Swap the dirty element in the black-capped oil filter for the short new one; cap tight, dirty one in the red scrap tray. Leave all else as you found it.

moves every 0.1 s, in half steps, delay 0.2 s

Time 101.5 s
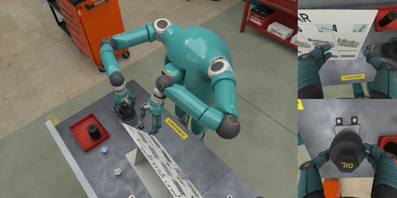C549 R437767467500600500419500441074t500453646i512545647m488544647e417712539 L470737418459588477452500588079t500549645i512453647m488452646e551706387

R500500500500556502500t500533494i500477497m500478497e500492500
R500500500500588502500i500477497m500479497
R500500500502602500500t500534493i500473496m500475496
R498500499502606500500i500473495
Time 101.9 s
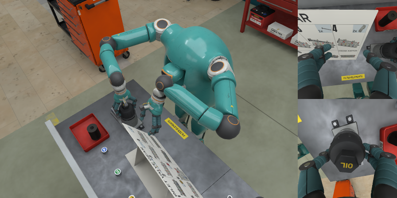C549 R437767467500600500403500477071t500455645i512543647m488543647e417711539 L470737418459588477452500588079t500549645i512453647m488452646e551706387

R498500499500608500500
R500500498500608500500
R498500499502606500500
R498500499502606500500
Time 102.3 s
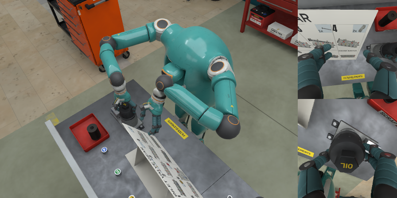C549 R437767467500600500416500554071t500455645i512543647m488542647e417711539 L470737418459588477452500588079t500549645i512453647m488452646e551706387

R498500499500606502500
R498500499500608502500
R498500499502608500500
R498500499502608500500
